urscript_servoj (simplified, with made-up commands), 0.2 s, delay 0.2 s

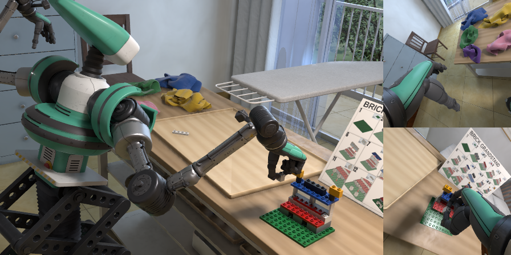R joints 146 126 -83 100 86 -95 -19, 282 -648 130, 2 0 -100, 99 -16 1, 4, tips 18 33 106, 18 60 108, 6 44 63, -10 43 56, -22 42 51. L joints 115 132 -32 123 111 -111 21, 196 471 289, -2 0 -100, -90 -43 2, 96, tips 15 12 123, 21 -106 124, 4 -106 125, -13 -107 122, -28 -104 102. Torso joints 113. Base. Camera -658 -1230 719, 66 65 -39, 72 -70 5
right: servoj([2.5520, 2.2049, -1.4533, 1.7406, 1.4982, -1.6515, -0.3390])
right: rq_move(244)
right: set_thumb([0.018, 0.033, 0.106])
right: set_index([0.018, 0.060, 0.108])
right: set_middle([0.006, 0.044, 0.063])
right: set_ring([-0.010, 0.043, 0.056])
right: set_little([-0.022, 0.042, 0.051])
left: servoj([2.0081, 2.2990, -0.5572, 2.1393, 1.9334, -1.9291, 0.3733])
left: rq_move(0)
left: set_thumb([0.015, 0.012, 0.123])
left: set_index([0.021, -0.106, 0.124])
left: set_middle([0.004, -0.106, 0.125])
left: set_ring([-0.013, -0.107, 0.122])
left: set_little([-0.028, -0.104, 0.102])
set_torso([0.113])
set_base([0.000, 0.000, 0.0000])

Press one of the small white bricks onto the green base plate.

right: servoj([2.5541, 2.2268, -1.5450, 1.4817, 1.5116, -1.5513, -0.6617])
right: rq_move(255)
right: set_thumb([0.018, 0.039, 0.104])
right: set_index([0.019, 0.054, 0.104])
right: set_middle([0.006, 0.045, 0.063])
left: servoj([2.0062, 2.2979, -0.5516, 2.1353, 1.9347, -1.9317, 0.3726])
set_torso([0.111])
